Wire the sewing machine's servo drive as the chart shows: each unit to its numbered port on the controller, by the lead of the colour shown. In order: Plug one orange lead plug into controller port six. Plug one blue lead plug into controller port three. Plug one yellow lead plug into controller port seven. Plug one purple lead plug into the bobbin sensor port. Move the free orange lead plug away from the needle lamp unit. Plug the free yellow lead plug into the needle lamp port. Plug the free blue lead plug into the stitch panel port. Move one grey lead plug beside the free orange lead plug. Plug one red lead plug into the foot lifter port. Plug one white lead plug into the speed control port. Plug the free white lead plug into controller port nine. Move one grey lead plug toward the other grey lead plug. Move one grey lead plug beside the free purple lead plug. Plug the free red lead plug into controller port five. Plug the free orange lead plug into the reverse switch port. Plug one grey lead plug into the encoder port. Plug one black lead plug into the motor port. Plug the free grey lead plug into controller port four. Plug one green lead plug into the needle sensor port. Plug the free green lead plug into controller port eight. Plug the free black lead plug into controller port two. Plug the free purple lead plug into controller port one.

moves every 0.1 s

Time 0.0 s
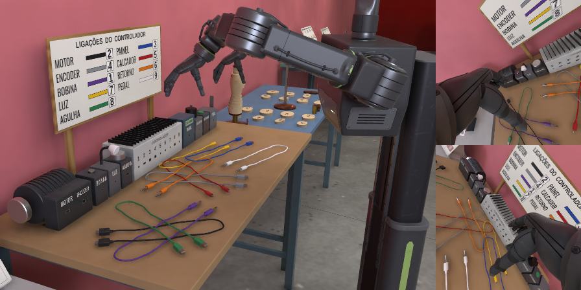C519 R509579661500600500400500498081t513490603i518589604m503589605r489590602l476588586e597567682 L475572579500600500600500502081t513510603i518411604m503410605r489410602l476412586e516522504

R501499499 L501499499
Lm500501500
Li498500500m500516499r500509501l500502501
Li497500500m500537488r500536496l502520506
Li496500500m501547468r502554473l505545497
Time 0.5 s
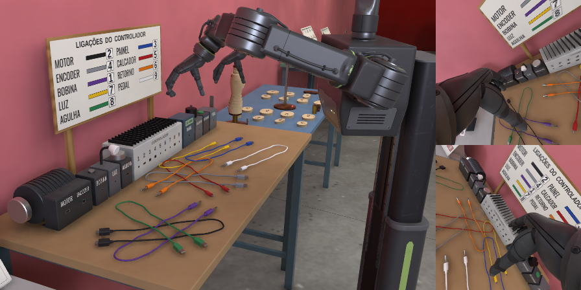C519 R509579661500600500400500498081t513490603i518589604m503589605r489590602l476588586e597567682 L474572579500600500600500502073t513510603i516411604m503438599r489434602l477424590e516522505

Li497500500m502536463r502544457l506552473
Lm501516473r502521462l504533460
Li499500500
Lm500501494l500500488
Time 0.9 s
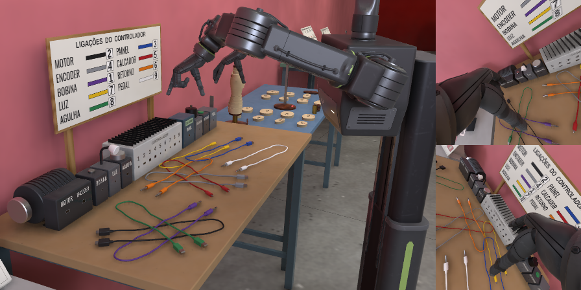C519 R509579661500600500400500498081t513490603i518589604m503589605r489590602l476588586e597567682 L474572579500600500600500502061t513511603i513411604m505463566r491467559l482467553e516522505

Lr500500496l500500496
Rm500499500 Lr500499496l500500498
Ri498500500m500484499r500491501l500498501 Lr500499497
Ri496500500m500463488r500464495l502480506 Lm500500499
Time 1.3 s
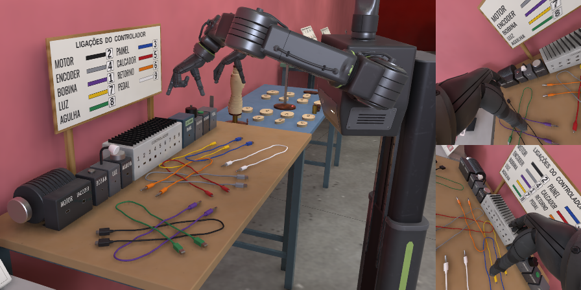C519 R509579661500600500400500498081t513490603i517589604m503586605r489588602l476587586e597567682 L474572579500600500600500502061t513511603i513411604m505464563r491466556l482467551e516522505

Ri496500500m501453468r502446473l505455497
Ri497500500m502464463r502456456l506448473
Rm501484473l503467461
Rm501496488l502489470
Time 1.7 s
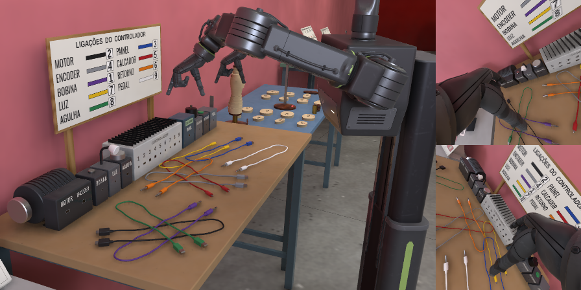C519 R509579661500600500400500498061t513490603i513589604m505537569r491533564l482532565e597567682 L474572579500600500600500502061t513511603i513411604m505464562r491466556l482467550e516522505

Rm500499494l500500486
Rm500500496r500501496l501500495
R501499498501498500500l500501497
R499500497502495500500r500501497
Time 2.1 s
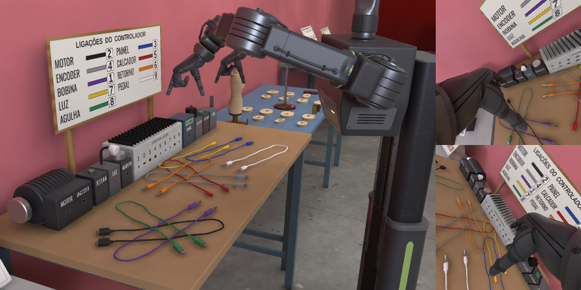C519 R509579661500600500400500497061t513489603i513589604m505537563r491534557l482533550e597567682 L474572579500600500600500502061t513511603i513411604m505464562r491466556l482467550e516522505

R497501495504489501500e498491502
R495502493506484501500e497488503
R494503492507481501500e495489503
R493503491508479502500e494490503
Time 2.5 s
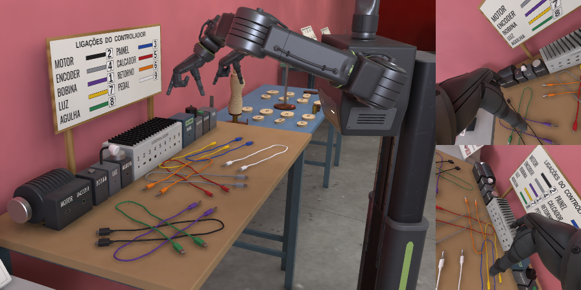C519 R507580659499600506402500479061t513489603i513589604m505537563r491534556l482533550e596564683 L474572579500600500600500502061t513511603i513411604m505464562r491466556l482467550e516522505

R493503491508478503500
R493502491508477503500
R493503491508478503500
R493503491507478504500
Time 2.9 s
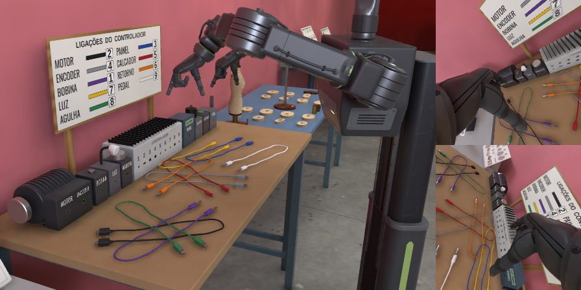C519 R504581657494599514409500458061t513489603i513589604m505537563r491534556l482533550e594562684 L474572579500600500600500502061t513511603i513411604m505464562r491466556l482467550e516522505

R493503491507478505500
R493503491507477505500
R493503492507478505500
R493503492506478505500
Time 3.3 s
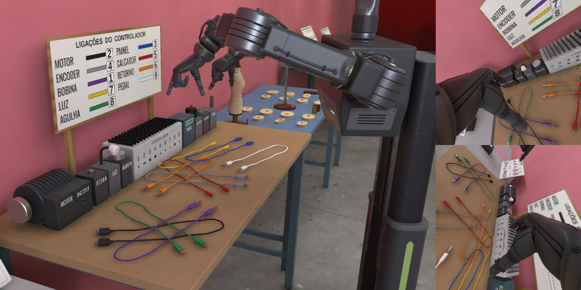C519 R501583655483597520425500434061t513489603i513589604m505537563r491534556l482533550e592561684 L474572579500600500600500502061t513511603i513411604m505464562r491466556l482467550e516522505

R493503492506478506500
R494503492505478507500
R494503492505478507500
R494503492504478507500
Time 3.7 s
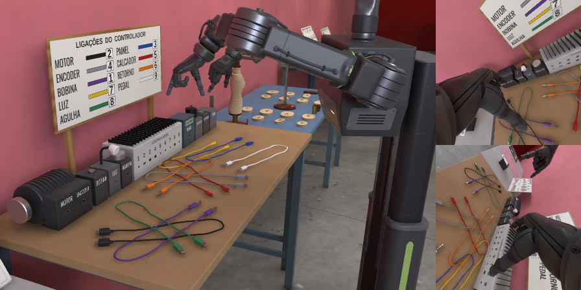C519 R498584652471594519444500417061t513489603i513589604m505537563r491534556l482533550e591560684 L474572579500600500600500502061t513511603i513411604m505464562r491466556l482467550e516522505

R494503493504477507500
R494504493504477508500
R493503493503478508500
R493503493503478508500
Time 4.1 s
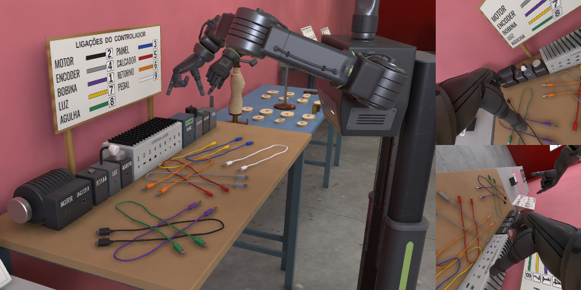C519 R495585650459590514467500406061t513489603i513589604m505537563r491534556l482533550e589559684 L474572579500600500600500502061t513511603i513411604m505464562r491466556l482467550e516522505

R493503493502478508500
R493503493502478508500
R494504493501478509500
R494503494501478509500
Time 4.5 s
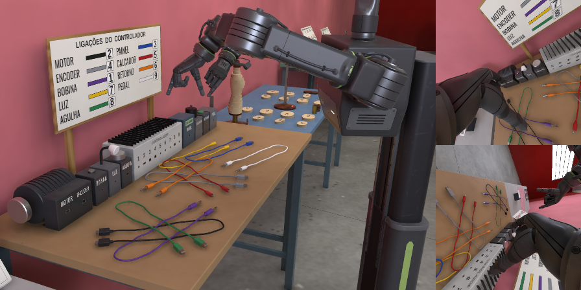C519 R492587648450586506489500401061t513489603i513589604m505537563r491534556l482533550e586557685 L474572579500600500600500502061t513511603i513411604m505464562r491466556l482467550e516522505

R494503494500480508500
R495502495500484506500
R497501496500489504500
hold
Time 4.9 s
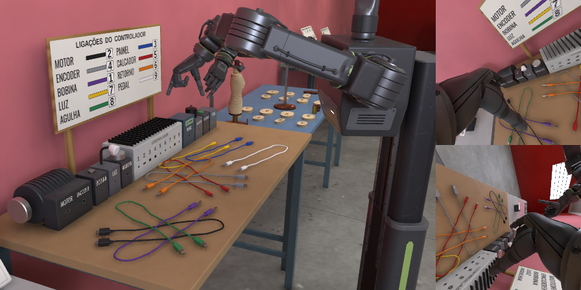C519 R490588647443582494510500400061t513489603i513589604m505537563r491534556l482533550e583555685 L474572579500600500600500502061t513511603i513411604m505464562r491466556l482467550e516522505

hold
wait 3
R501499499
R502499498
hold
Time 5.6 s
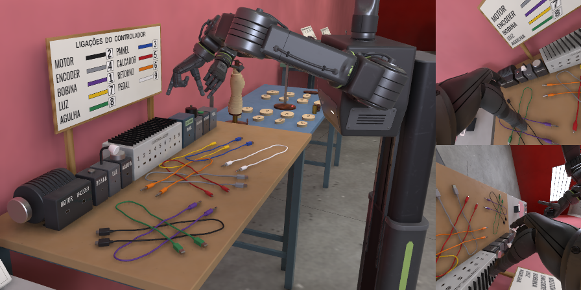C519 R490588646443582494511500401061t513489603i513589604m505537563r491534556l482533550e582554685 L474572579500600500600500502061t513511603i513411604m505464562r491466556l482467550e516522504

R503499498
hold
hold
hold
hold
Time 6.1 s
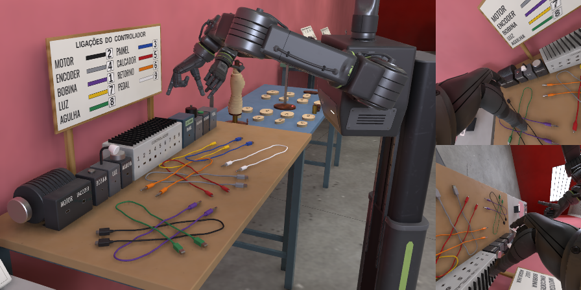C519 R490588646443582494511500401061t513489603i513589604m505537563r491534556l482533550e582555685 L474572579500600500600500502061t513511603i513411604m505464562r491466556l482467550e516522504

B500496498
B500489494
B499482490
L502500503 B499475486
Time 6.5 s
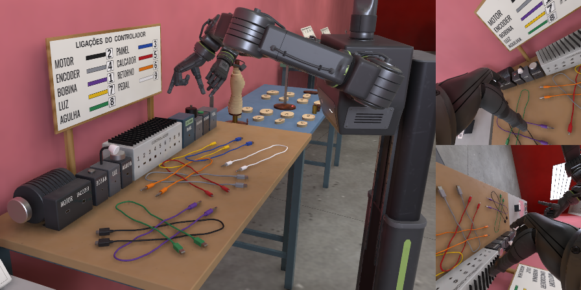C519 R492587653443582495509500400061t513489603i513589604m505537563r491534556l482533550e585555689 L475572586500600500600500500061t513511603i513411604m505464562r491466556l482467550e515522510

B498469482
B498463479
B498457476
B498452473
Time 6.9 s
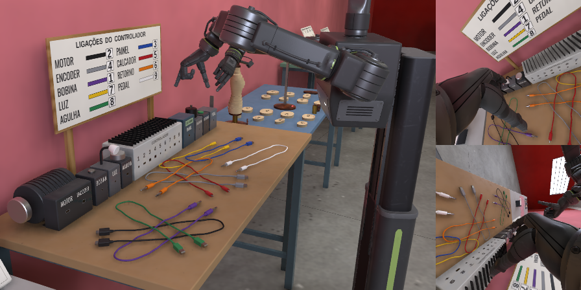C519 R499587677443582499502500400061t513489603i513589604m505537563r491534556l482533550e593555706 L478572611500600500600500494061t513511603i513411604m505464562r491466556l482467550e513522531

B497448471
B496444469
B496442468
R502498499 B496440467
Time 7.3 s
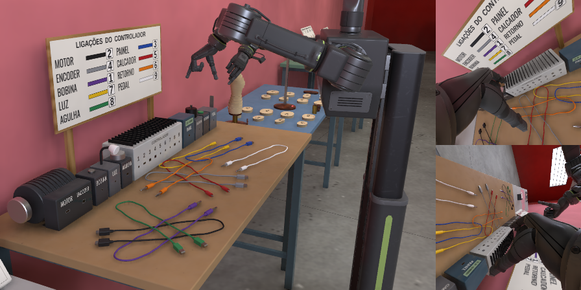C519 R512588711443582504493500400061t513489603i513589604m505537563r491534556l482533550e608555729 L485572647500600500599500484061t513511603i513411604m505464562r491466556l482467550e513522563

B496439466
B496439465
R501499498 B497440466
B497441467
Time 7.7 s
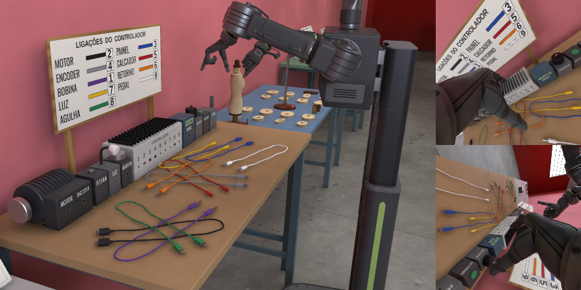C519 R528587741443582509484500401061t513489603i513589604m505537563r491534556l482533550e627555754 L495572680500600500597500476061t513511603i513411604m505464562r491466556l482467550e515522598

B497444469
B497448471
B497452473
B497456475
